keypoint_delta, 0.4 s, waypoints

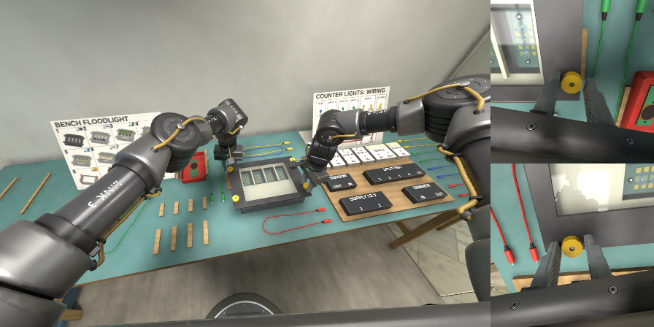R 248 591 421, 0 100 0, -32 0 95, 31. L -67 591 512, 0 100 0, -100 0 3, 31. Base. Camera 1533, 0 74 67, 100 0 0

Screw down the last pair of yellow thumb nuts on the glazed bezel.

R501500500512499521485499478 L499500500517500479486500520 B500500500
